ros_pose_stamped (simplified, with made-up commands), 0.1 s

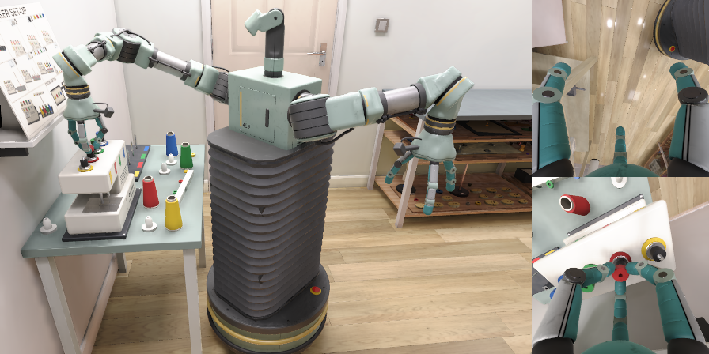R 563 -238 254, 0 0 -100, 100 -8 0, 19, tips 0 -17 146, 15 9 146, -15 9 146. L 163 587 277, 0 0 -100, 0 -100 0, 142, tips 0 82 147, 71 -41 147, -71 -41 147. Base. Camera 989 814 698, -67 -58 -46, -66 75 3
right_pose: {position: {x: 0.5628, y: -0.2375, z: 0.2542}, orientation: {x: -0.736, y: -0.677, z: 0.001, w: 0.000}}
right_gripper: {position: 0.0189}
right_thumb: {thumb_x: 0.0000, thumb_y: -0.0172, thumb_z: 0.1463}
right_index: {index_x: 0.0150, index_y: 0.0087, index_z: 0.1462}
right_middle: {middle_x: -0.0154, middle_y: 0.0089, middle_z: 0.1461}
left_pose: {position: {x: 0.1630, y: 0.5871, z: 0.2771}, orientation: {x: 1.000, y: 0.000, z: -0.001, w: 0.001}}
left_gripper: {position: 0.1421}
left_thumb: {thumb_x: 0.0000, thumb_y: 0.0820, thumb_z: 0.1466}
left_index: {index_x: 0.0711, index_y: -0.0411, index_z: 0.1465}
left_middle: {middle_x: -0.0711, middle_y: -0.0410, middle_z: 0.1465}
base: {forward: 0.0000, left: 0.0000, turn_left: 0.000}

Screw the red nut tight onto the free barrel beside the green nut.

right_pose: {position: {x: 0.5624, y: -0.2381, z: 0.2541}, orientation: {x: -0.905, y: -0.425, z: 0.002, w: 0.000}}
right_gripper: {position: 0.0042}
right_thumb: {thumb_x: 0.0000, thumb_y: -0.0065, thumb_z: 0.1413}
right_index: {index_x: -0.0013, index_y: -0.0008, index_z: 0.1372}
right_middle: {middle_x: -0.0005, middle_y: -0.0001, middle_z: 0.1380}
left_pose: {position: {x: 0.1629, y: 0.5869, z: 0.2770}, orientation: {x: 1.000, y: 0.000, z: -0.002, w: 0.000}}
base: {forward: -0.0001, left: 0.0000, turn_left: 0.000}
